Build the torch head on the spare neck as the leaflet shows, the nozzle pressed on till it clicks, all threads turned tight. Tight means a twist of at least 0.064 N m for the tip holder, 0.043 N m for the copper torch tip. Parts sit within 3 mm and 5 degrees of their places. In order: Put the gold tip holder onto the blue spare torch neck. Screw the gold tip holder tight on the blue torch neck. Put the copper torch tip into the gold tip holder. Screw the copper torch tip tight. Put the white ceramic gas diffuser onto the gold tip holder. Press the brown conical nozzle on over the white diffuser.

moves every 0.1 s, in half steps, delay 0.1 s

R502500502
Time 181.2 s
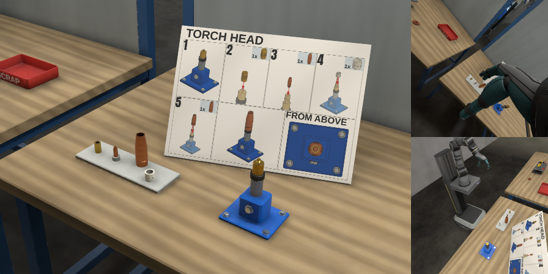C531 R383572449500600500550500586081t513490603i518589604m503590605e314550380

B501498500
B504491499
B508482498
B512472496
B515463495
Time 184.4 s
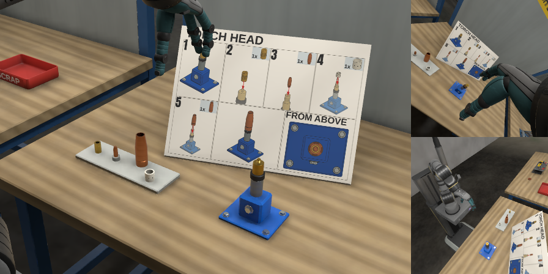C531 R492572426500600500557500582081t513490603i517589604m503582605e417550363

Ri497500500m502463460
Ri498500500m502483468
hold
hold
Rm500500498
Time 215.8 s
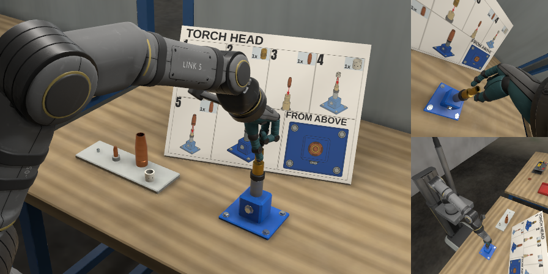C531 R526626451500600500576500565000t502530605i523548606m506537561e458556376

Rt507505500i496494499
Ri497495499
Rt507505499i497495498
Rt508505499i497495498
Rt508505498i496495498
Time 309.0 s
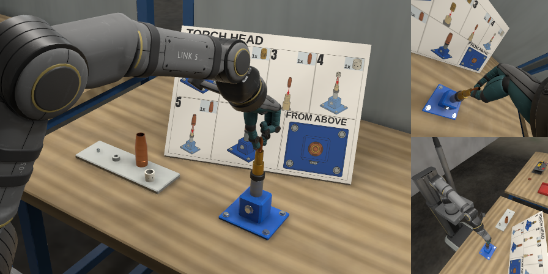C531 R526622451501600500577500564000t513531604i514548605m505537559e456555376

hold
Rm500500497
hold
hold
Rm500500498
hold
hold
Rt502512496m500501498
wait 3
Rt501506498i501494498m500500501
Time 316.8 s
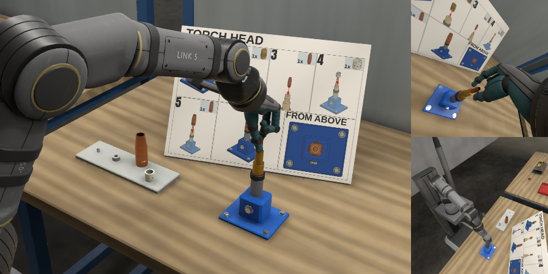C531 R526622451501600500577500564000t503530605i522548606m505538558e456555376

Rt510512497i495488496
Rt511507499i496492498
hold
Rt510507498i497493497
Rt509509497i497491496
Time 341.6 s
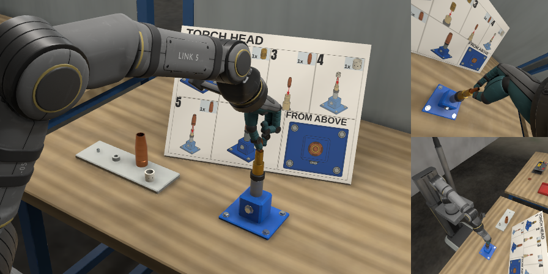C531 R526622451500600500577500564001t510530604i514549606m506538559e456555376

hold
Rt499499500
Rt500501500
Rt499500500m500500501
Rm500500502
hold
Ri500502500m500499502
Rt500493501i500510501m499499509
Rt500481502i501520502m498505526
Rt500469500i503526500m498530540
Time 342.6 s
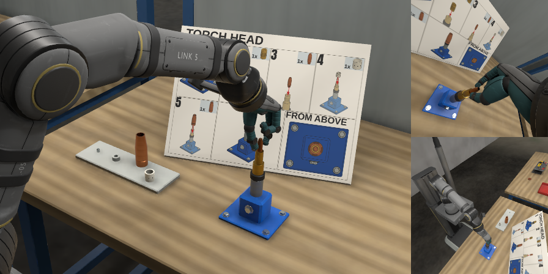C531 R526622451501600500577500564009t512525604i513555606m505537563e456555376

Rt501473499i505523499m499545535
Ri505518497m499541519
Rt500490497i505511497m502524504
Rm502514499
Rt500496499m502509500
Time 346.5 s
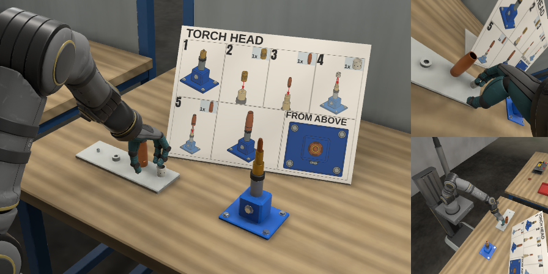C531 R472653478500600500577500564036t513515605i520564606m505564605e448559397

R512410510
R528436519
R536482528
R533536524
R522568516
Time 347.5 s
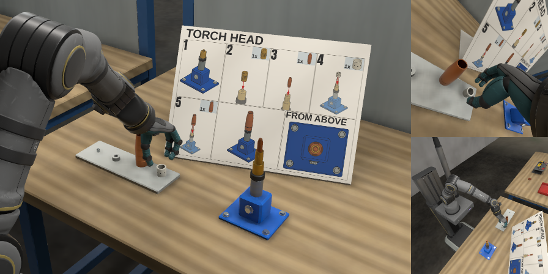C531 R478651483500600500577500564036t513515605i520564606m505564605e451561399

hold
hold
R502502500
R502506500
R502510500
R502512500
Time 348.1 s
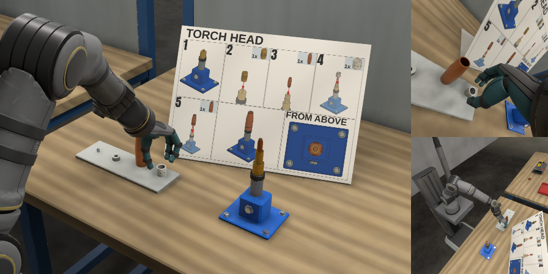C531 R478654483500600500577500564036t513515605i520564606m505564605e451562400

R502514500
R502514500
R500514500
R500514500
R500512500
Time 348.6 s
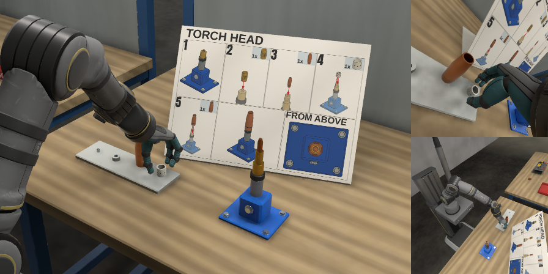C531 R478656483500600500577500564036t513515605i520564606m505564605e451563401

hold
hold
hold
Rt500503500i500496500m500497500
Rt500505500i500494500m500495500
Rt500505500i500494500m500495500
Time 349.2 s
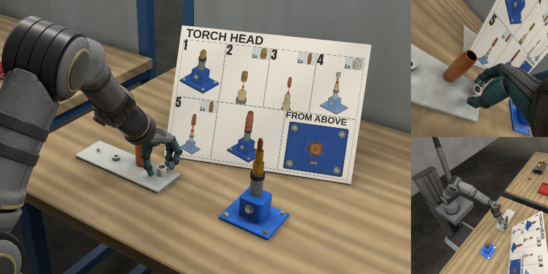C531 R478658483500600500577500564034t513516605i520562606m505563605e451563402

Rt500505500i500493500m500495500
Rt500504500i500493500m500495500
Rt500504500i500493500m500495500
Rt500505500i500493500m500495500
Ri500493500m500495500
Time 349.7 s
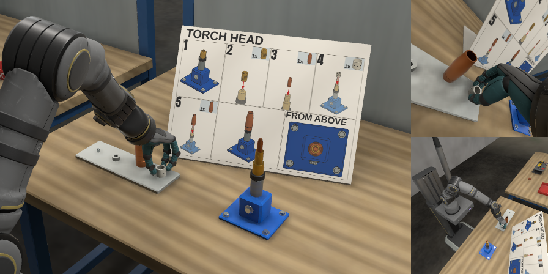C531 R478658483500600500577500564018t513523605i520552606m505555605e451563402

Rt499500500i500498499m500495500
Rt500503499i500497498m500499499
Rt501508497i499496498m500498498
Rt501513496i499495498m500497498
Rt501513496i499494498m500496498
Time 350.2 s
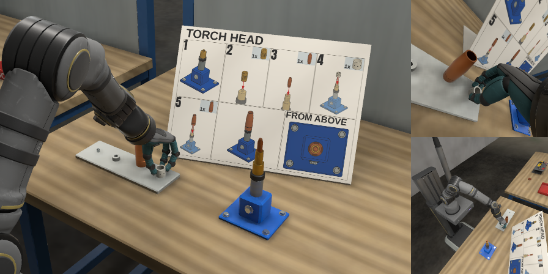C531 R478658483500600500577500564015t513524604i520549605m505553605e451563402

Rt501511497m500495498
Ri499496499m500494498
Rm500492497
Rt500508498i499498500
hold
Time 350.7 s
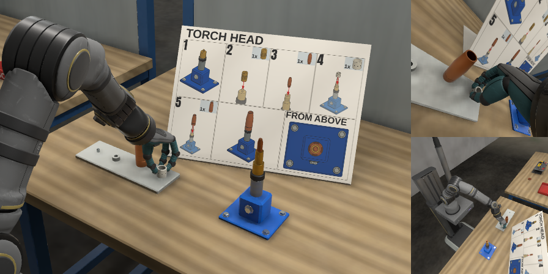C531 R478658483500600500577500564011t513527604i520546605m505553605e451563402

hold
R502482500
R502460500
R504430497e499478465
R509406494
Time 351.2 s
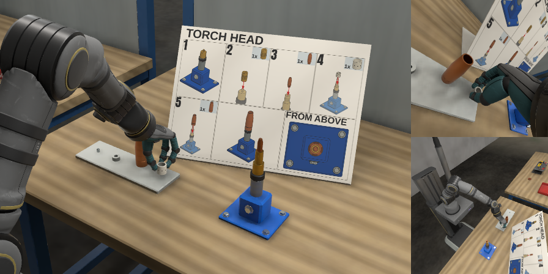C531 R478654483500600500577500564011t513526604i520546605m505553605e451563401

R527390482500502500500
R549382468500504500500
R570386454
R585394445498506500500
R596404438498506500500
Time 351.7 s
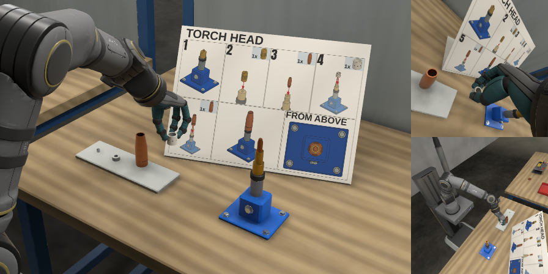C531 R486632478500600500578500563011t513526604i520546605m505553605e449556390

R600412436498506500500
R605416431500506500500
R607422430
R610428427500506500500
R610438427
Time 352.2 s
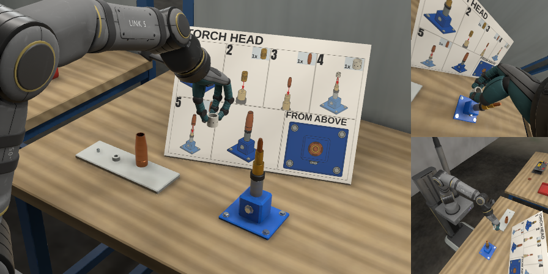C531 R506615464500600500580500560011t513526604i520546605m505553605e447553380

R605462431500506500500
R592488439
R563516459
R535530479e521508494
R513530491
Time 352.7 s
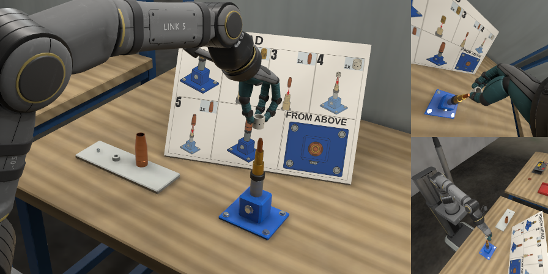C531 R524610452500600501582500558011t513526604i520546605m505553605e451554377

hold
hold
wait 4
R500500502
R498500502
hold
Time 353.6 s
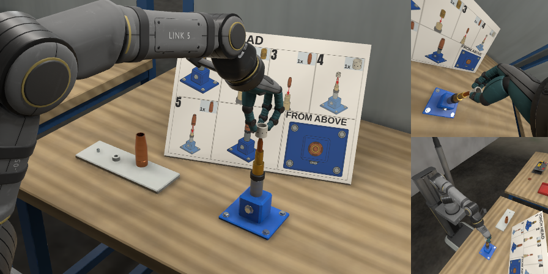C531 R525613451500600500582500557011t513526604i520546605m505553605e453554376

hold
hold
Rt499509498i500499500
hold
hold
R501502504
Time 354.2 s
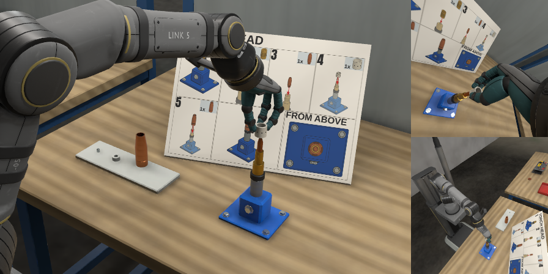C531 R525613451500600500582500557012t513526604i520546606m505553605e453554377

R501504506
R502508508
R501510504
R500512502
R500514500
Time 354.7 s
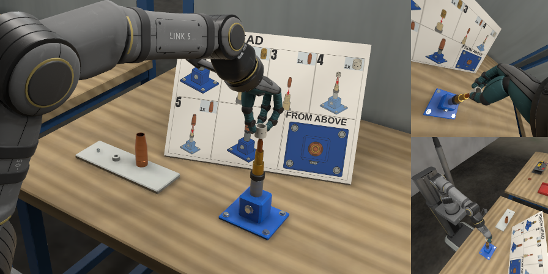C531 R525614452500600500582500557012t513526604i520546606m505553605e454555377

R502514500
R502514500
R502514500
R500514500
R500514500
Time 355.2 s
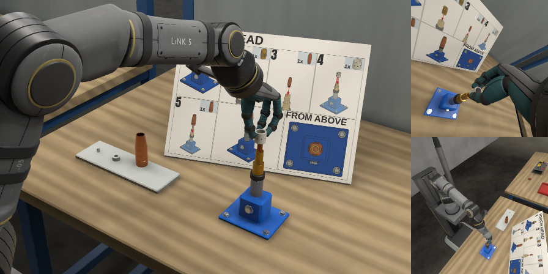C531 R525617452500600500582500557012t513526604i520546606m505553605e454555377

R500514500
R500514500
R500512500t501509497m499492496
R502510502
R502508502
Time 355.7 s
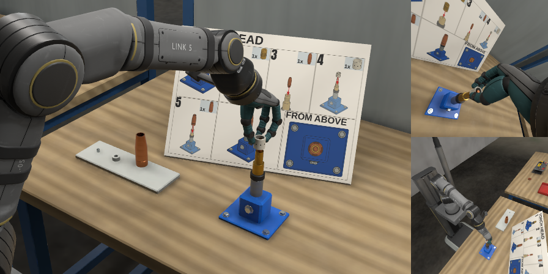C531 R525620452500600500582500557012t513526604i520546606m505553605e455555378

R502506502
R500506500
R500506500
R500506500
R500506500
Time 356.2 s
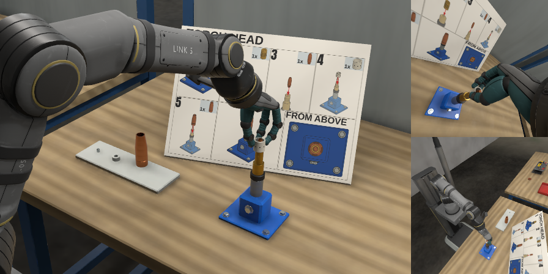C531 R525621452500600500582500557011t514526604i520546606m504552605e455555378

R500506500t498509497
R500508500
R502512500
R502500500
hold
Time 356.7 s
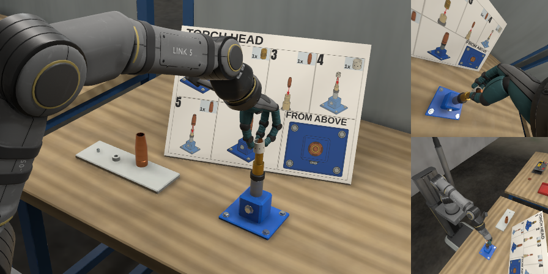C531 R525623452500600500582500557011t513526604i520546605m504552604e455555378

R500490500
hold
hold
hold
hold
R500500502
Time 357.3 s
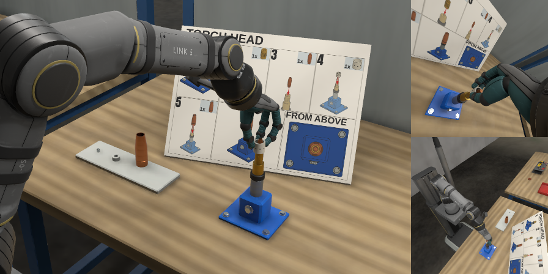C531 R525622452500600500582500557011t513526604i520546605m504552604e455555378

R501502504i500499499m501494498
hold
R498502502
R496502499
R495502497
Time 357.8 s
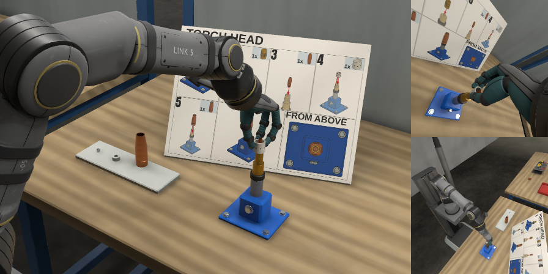C531 R525622453500600500582500557011t512526604i520546605m505553605e455555378

R497504496
R501502496
R503502495
R506500497t502508498m499492497
Rm499491496
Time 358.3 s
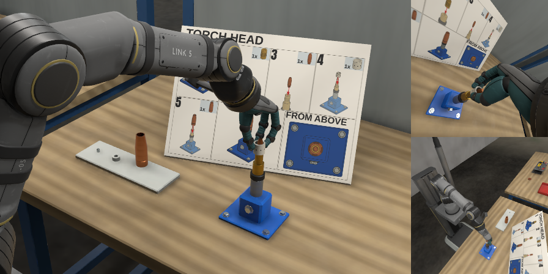C531 R525623452500600500582500557011t511526603i520546605m506554605e455555378

R505500503
hold
R501502506
R498502502
R498502500
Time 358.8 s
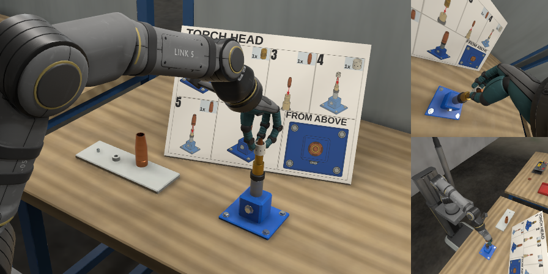C531 R525623452500600500582500557011t513526604i520546605m505553604e455556378

hold
R500500498
hold
hold
hold
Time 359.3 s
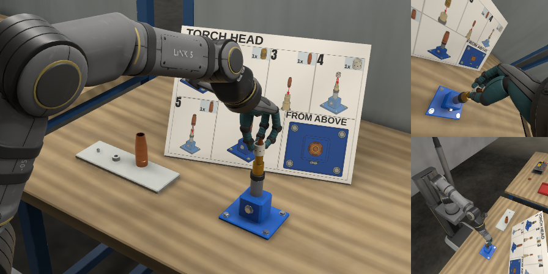C531 R525623452500600500582500557011t513526604i520546605m505553604e455555378

R500502500
R500506500
R500510500
R500512500
R500514500
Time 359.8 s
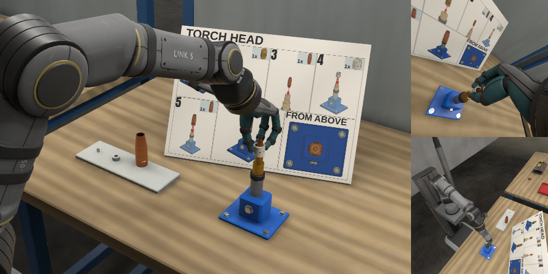C531 R525624452500600500582500557011t513526604i520546605m505553604e455555378

R500514500t499507498i499500500m500493498
R500514500t499506499m500494498
R500512500
R500508500
R500506500
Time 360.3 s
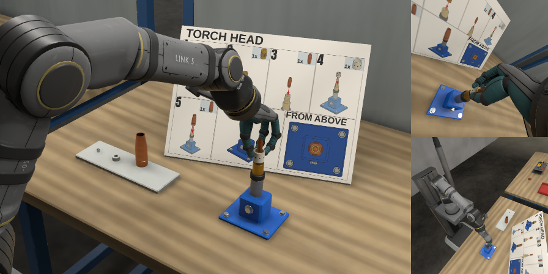C531 R525627452500600500582500557012t513526604i520547605m505553605e456556379

R500504500
R500504502
R500504502
hold
R500502500
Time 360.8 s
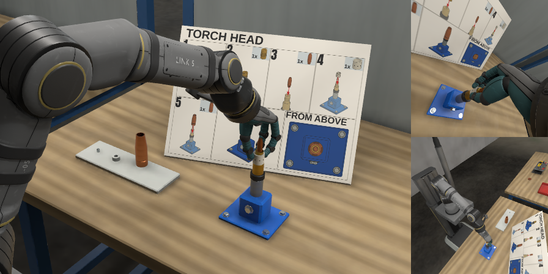C531 R525628452500600500582500557012t512526604i520547605m505553605e456556379

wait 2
Rt500504499m500496499
Rt500501500m500499500
Rt500499500i500501500m500501500
Rt500498500i500502500m500501500
Rt500498500i500503500m500502500
Rt500497500i500503500m500503500
Rt500497500i500504500m500503500
Rt500498500i500507500
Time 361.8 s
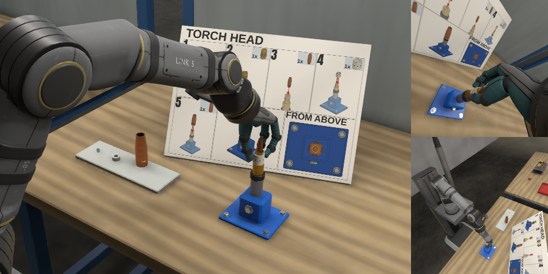C531 R525628452500600500582500557018t512523604i520550605m505557605e456556379

Ri500507500m500499500
Rm500499500
R502490500t501497500i500506500m500503500
R500470500t501491500i500510500m500509500
R498442502
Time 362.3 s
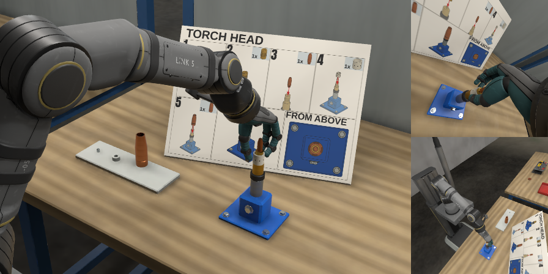C531 R525628452500600500582500557026t513520604i520559605m505559605e456556379

R491416506498496500500t500493500m500506500
R475410517498492500500
R445428539500488500500
R416458559500484500500
R396488573500482500500
